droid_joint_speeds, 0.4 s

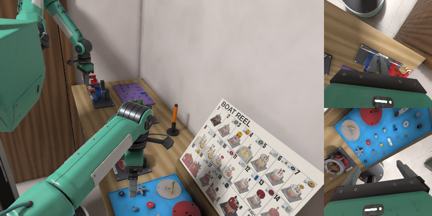R joints 69 53 -69 115 -100 98 -121, 517 -256 999, 0 0 -100, 0 -100 0, 110. L joints 28 123 -73 138 81 -42 -117, 214 514 935, -1 0 -100, -63 78 0, 8. Torso joints 681. Base. Camera 530 -764 1536, 9 86 -50, 100 -6 8

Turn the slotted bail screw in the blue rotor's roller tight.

[0.00, 0.00, 0.00, 0.00, 0.00, 0.00, 0.00, 0.00, -0.14, 0.03, 0.08, 0.01, -0.01, 0.10, -1.73, 1.00, -0.002, 0.000, 0.000, 0.000]
